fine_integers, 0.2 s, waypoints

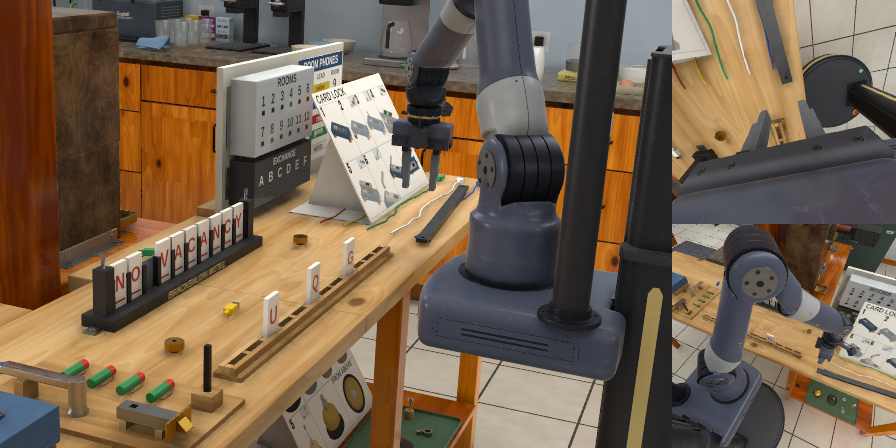R 317 -313 931, 0 0 -100, -100 -9 0, 42. Base. Camera -239 1512 1389, 36 -89 -28, -92 -38 5
31682,-31290,93079,-23220,21130,-1,4172,0,0,0

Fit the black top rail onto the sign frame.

31751,-32462,93003,-23220,21131,-2,4172,-1,1,1
